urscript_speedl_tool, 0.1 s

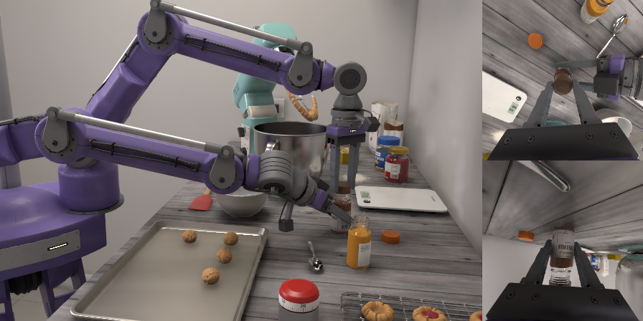R 229 385 947, 68 58 45, -55 0 84, 42. L 227 308 945, 0 100 0, -88 0 -48, 38. Camera 421, 0 26 97, 100 0 0

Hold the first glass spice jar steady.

speedl(in_tool([0.000, 0.000, 0.000, 0.00, 0.00, 0.00]), a=5) # right
rq_move(153) # right
speedl(in_tool([0.000, 0.000, 0.000, 0.00, 0.00, 0.00]), a=5) # left
rq_move(255) # left
